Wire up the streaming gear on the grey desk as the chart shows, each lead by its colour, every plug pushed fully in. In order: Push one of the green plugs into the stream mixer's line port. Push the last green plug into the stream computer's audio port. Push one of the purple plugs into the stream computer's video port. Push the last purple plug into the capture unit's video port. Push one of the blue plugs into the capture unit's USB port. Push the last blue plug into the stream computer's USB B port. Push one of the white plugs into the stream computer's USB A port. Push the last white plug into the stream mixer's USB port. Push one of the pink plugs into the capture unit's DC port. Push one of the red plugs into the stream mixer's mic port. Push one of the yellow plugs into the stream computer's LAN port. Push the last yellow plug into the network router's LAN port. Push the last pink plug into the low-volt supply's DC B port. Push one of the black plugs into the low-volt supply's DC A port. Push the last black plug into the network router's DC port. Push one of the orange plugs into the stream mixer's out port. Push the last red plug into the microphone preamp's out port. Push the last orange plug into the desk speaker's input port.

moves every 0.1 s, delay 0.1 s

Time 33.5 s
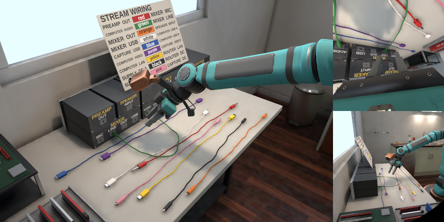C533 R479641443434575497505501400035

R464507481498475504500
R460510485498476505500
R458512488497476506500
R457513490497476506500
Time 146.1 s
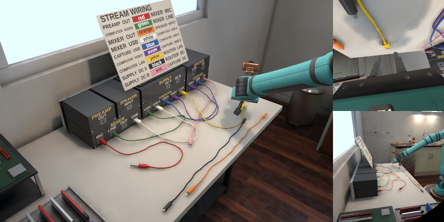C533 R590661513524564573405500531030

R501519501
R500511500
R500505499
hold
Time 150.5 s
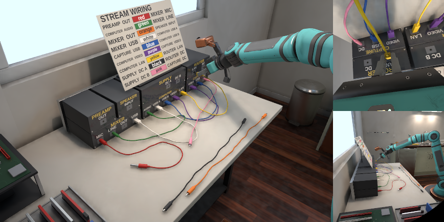C533 R541643550442563551433500425015

R498498501
R497498502
R496498502
R495499503
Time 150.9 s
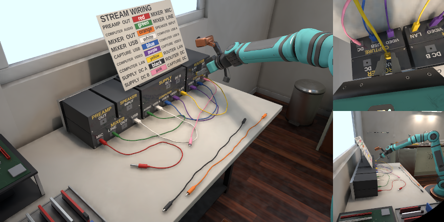C533 R540643551441563550434498425015

R494499504
R493499505
R491498506
R490498507
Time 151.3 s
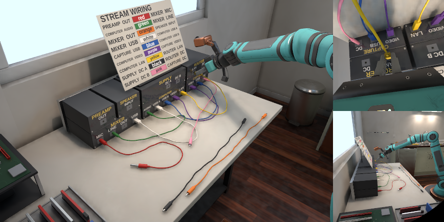C533 R539643553441564550434498425015

R492498506
hold
R498498500
R500498498
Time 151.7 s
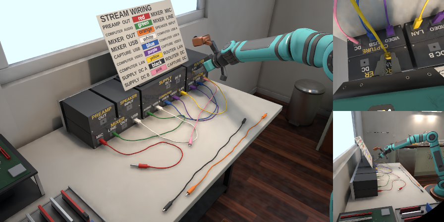C533 R538643553442564550434498425015

hold
R500498498
R500498498
hold
hold
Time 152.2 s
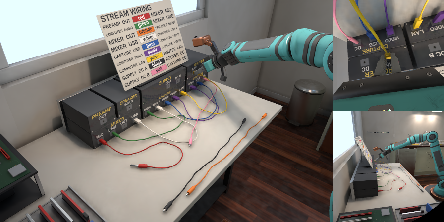C533 R538643553441563551434498425015

R500498498500499500512
hold
hold
hold
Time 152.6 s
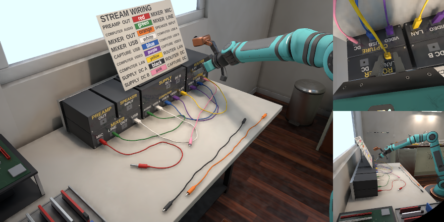C533 R538643553441563550434498425027

R502493497
R505482493
R507475487501498500500
R506475480501493500500
R502483473500488500500
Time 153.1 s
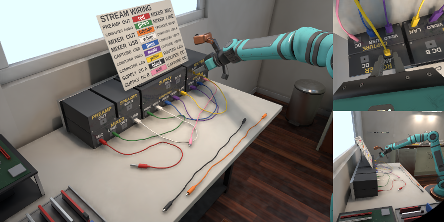C533 R539638551440563550435498424027

R497492467500482500500
R494500463500478500500
R492503460500476500500
R492504459500475500500
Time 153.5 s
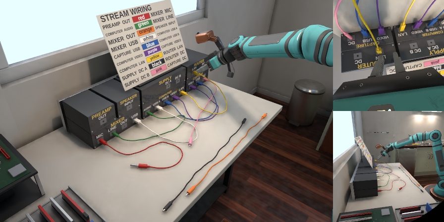C533 R539636540432563537452499412027

R491505458500474500500
R491505458500474500500
R492505458499474500500
R492505458499474500500
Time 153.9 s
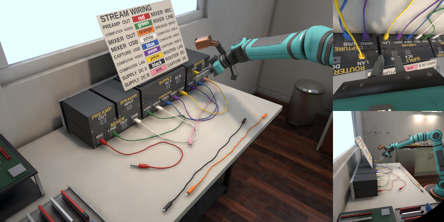C533 R536638526424563516479500402027

R492506458499474500500
R492506458499475500500
R492506458500475500500
R492505458500475500500
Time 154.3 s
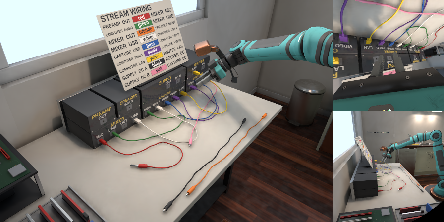C533 R533640513423563493508499400027

R492505458500474500500
R493505458499474500500
R493505459499474499500
R493505459500474499500
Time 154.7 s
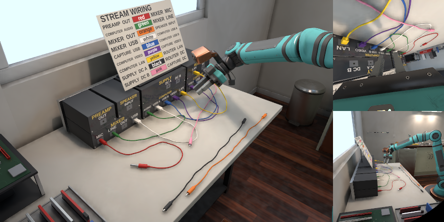C533 R531642499428564472537500407027

R493505458500474500500
R493506458500475500500
R493506458499475500500
R493506459499475499500
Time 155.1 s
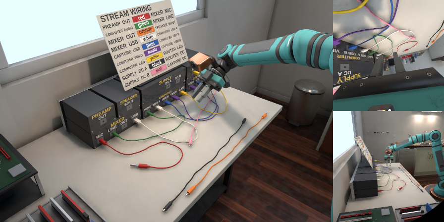C533 R529645486440564452562500422027

R493506459500474499500
R493505459500474500500
R493505458500474500500
R493505459499475500500
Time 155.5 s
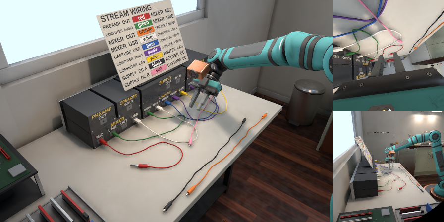C533 R527647472456564437582500443027

R493506459500475499500
R494506461500477500500
R494507463500480500500
R495508469500486500500
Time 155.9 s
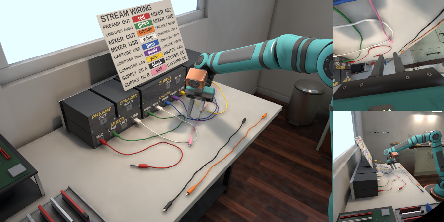C533 R524649459475564428595500468027

R496507477
R497506485
R499503491500499500500
R499502494
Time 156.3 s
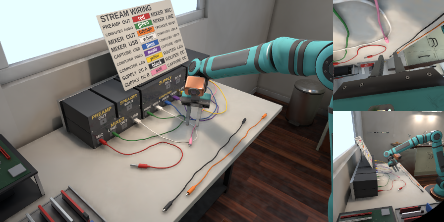C533 R523652452482565426597500477027

hold
hold
hold
hold
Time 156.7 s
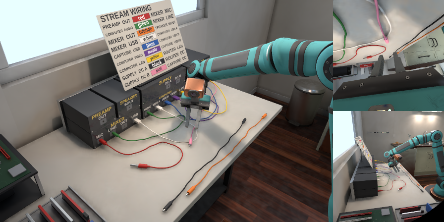C533 R523652451482564426597500477027

R499509494502499499495
R498519489505499498500
R498528487506499498500
R498530489506500499500
R499525493
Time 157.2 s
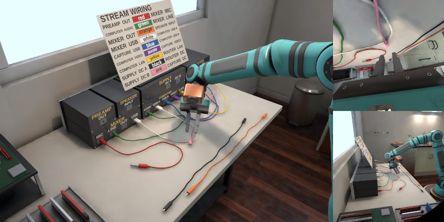C533 R522659448484568429598500478022

R500518496
R500510498501500500500
R501506499
hold
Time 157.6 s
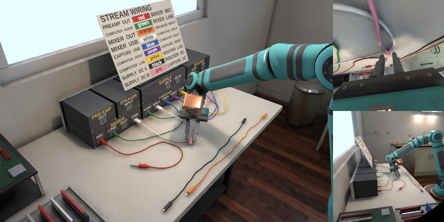C533 R522665447484570430598500478022

hold
R500499499
R500499499500500500478
hold
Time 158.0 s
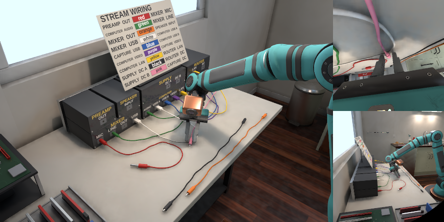C533 R522666446484570430598500478018

hold
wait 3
R500487500500503500500
R500475501500507500500
R500466508500513500500
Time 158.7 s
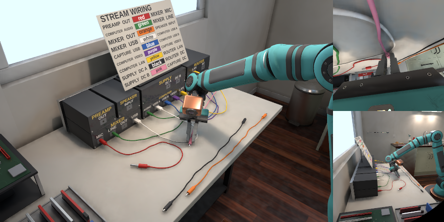C533 R522664447483570430597500476010

R501465515500518501500
R501470523499521501500
R501475528499523501500
R500478531499523501500
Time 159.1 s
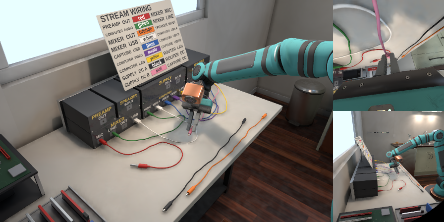C533 R522654452469569435590500457010

R501479532500524501500
R501480532500524501500
R502480532500524501500
R501481532500524502500
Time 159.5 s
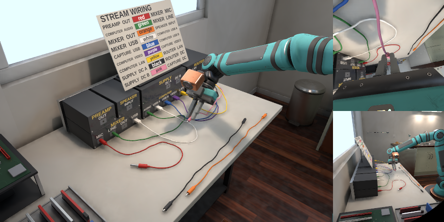C533 R522647463452568445575500434010

R501482532500524502500
R501483532500524502500
R502485532500524501500
R502486532500524501500
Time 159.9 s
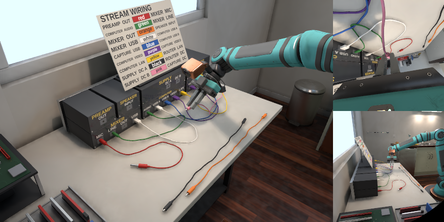C533 R522641475438567460554500416010

R502488532501524501500
R501489532501524502500
R501491532501524502500
R502493532501524501500
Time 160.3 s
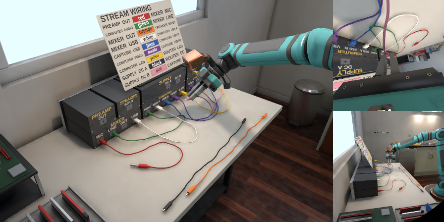C533 R523638486428566479529500404010

R502494532501524501500
R502495532501524501500
R502497532501524501500
R502499532501524501500
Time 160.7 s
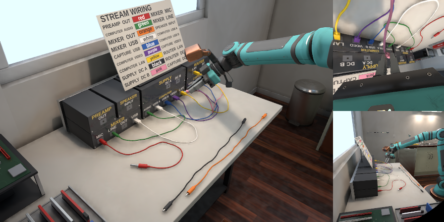C533 R523636497424565499501500400010

R502500532501524501500
R502500532502524501500
R502500532502525501500
R502500532502525501500
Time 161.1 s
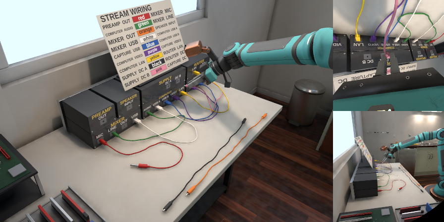C533 R524636509426564520474500404010

R501500531502524501500
R498505528502522501500
R494509525502521500500
R490514520501518500500
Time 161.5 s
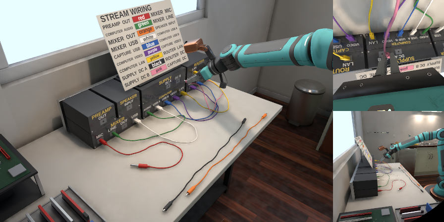C533 R524637519433563540448501414010

R488515516501515500500
R488512512501510500500
R489508508501506499500
R492503505
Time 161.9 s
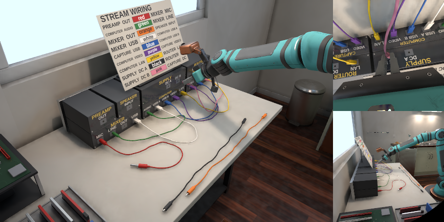C533 R520642525441563551435501424010

R495500503
hold
hold
hold
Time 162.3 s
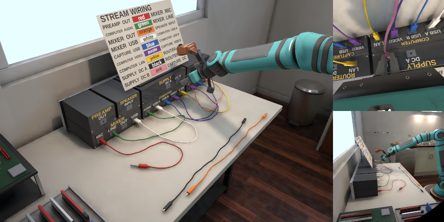C533 R519643527442563552434502425010

hold
R499498499500500501500
R498498500500501501500
R498498501
R497499502
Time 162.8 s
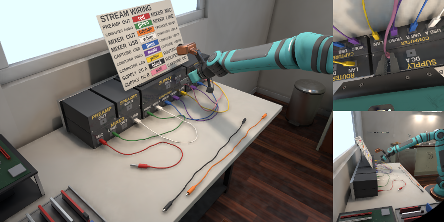C533 R518643527442562553433501425010

R496499503
R495499503
R494498504
R493498505
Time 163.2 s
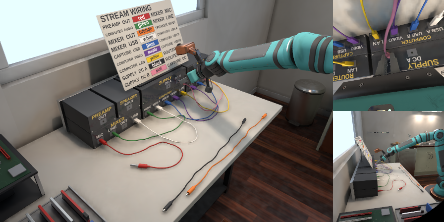C533 R517643528443562553433501426010

R492498506
R492498506
R492499506
R495499503
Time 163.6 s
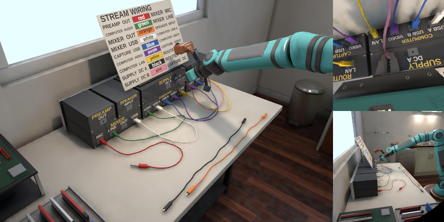C533 R516643529443563552433501425010

R498498500
R500498499
R501498498
hold
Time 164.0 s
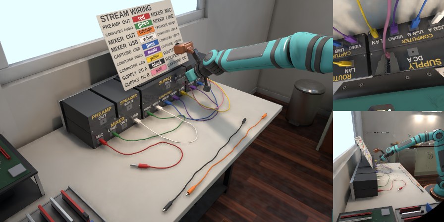C533 R516643529443563553433501426010

R500498498
hold
hold
R500498498500500500512
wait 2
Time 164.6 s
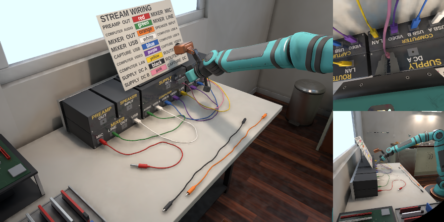C533 R516643529443563553433502426023

hold
R502493497
R505483494
R507476484500497500500
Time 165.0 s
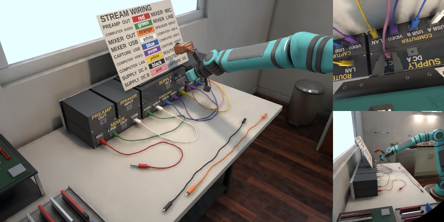C533 R516641529443563553433501426022

R506475471500493500500
R502484456500487500504
R497493442500482500500
R493501433500478500500
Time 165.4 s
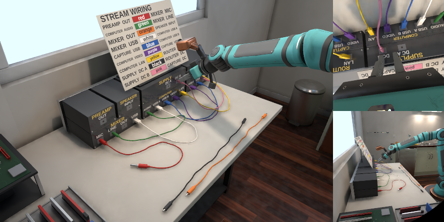C533 R517635516437563546443502418026

R491505428499476500500
R491506426499476500500
R491507425499476499500
R491507425499475499500
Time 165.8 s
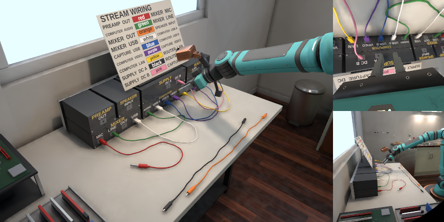C533 R515638492427563527467502406026

R491507425499475499500
R492507425499475500500
R492507425499475500500
R492507425499475500500
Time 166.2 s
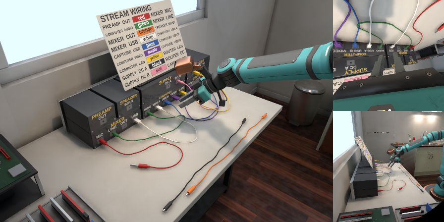C533 R512640467423564506494502400026

R492507426499475499500
R492507425499475499500
R492507426499475499500
R492507425499475500500
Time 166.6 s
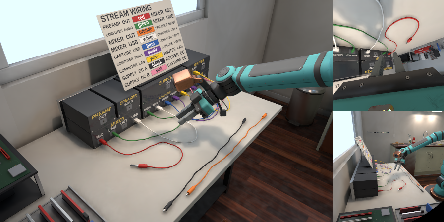C533 R509643442425564484523502403026

R493507426499475500500
R493507426499475500500
R493507426499475499500
R493507426499475499500
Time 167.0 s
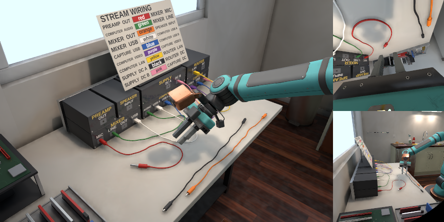C533 R507646418433565463549501413026

R493507426499475500500
R493506427499476500500
R494507429499476500500
R493508435499479499500
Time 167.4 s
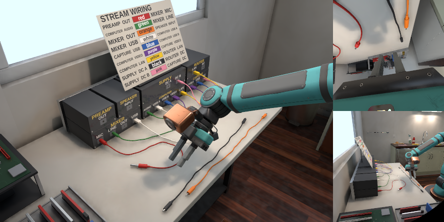C533 R504648393446565446571501430026

R492509447499484500500
R492508461499489500500
R494507475499494500500
R495505485
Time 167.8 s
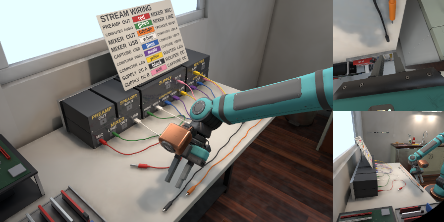C533 R502651378455565439581501441026

R497503492
R498501496
hold
hold
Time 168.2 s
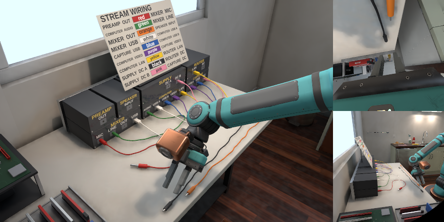C533 R501652376456565438581500442026

hold
hold
hold
R501499500
R502499501
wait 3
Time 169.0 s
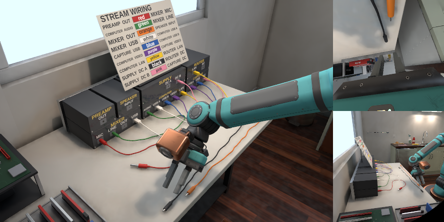C533 R501652377455564438581500442026

hold
R499510497500501500500
R497521495500502500500
R496531494500503500500
R496533495
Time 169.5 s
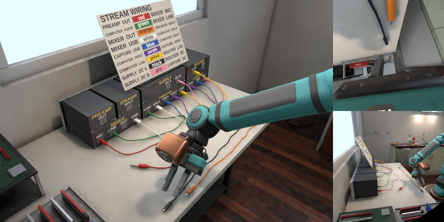C533 R500658375454564439580500440026

R498527496500502500500
R500519497
R501511499
R501506500
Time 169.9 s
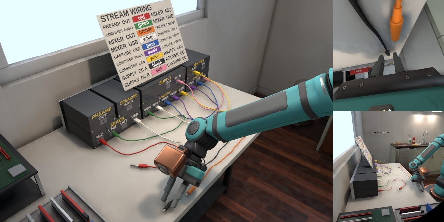C533 R499666374453564439579500439026

hold
hold
hold
R501499499500500500474
hold
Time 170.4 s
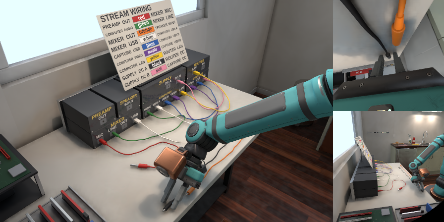C533 R499667375453564439579500439026

hold
hold
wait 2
R501486501500503500500
R501474505500506500500
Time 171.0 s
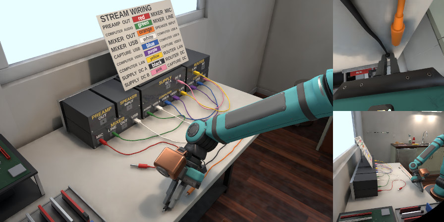C533 R499667374453564439579500439010

R502464519500511501500
R504463535500515501500
R506467551500519501500
R507472562501522500500
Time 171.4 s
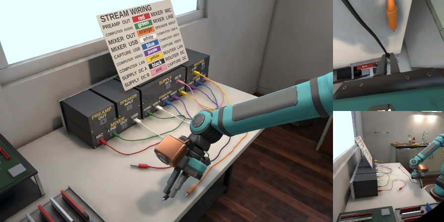C533 R500656382446564446570500429010

R508475568501523500500
R508476571501523500500
R509476572501523501500
R509477573501524501500
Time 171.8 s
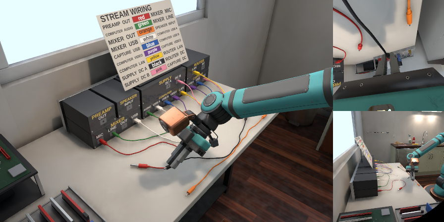C533 R502648404434564461550500413010

R509478574502524500500
R509481574501524500500
R509483575501524500500
R509486575501525500500
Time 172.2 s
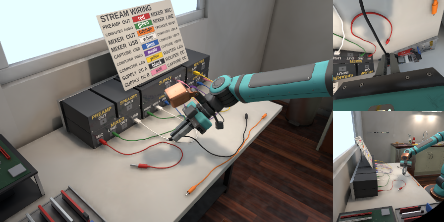C533 R505641429426564481525500403010

R509488576502525500500
R509490576502525500500
R509492577502525501500
R510495577501525501500
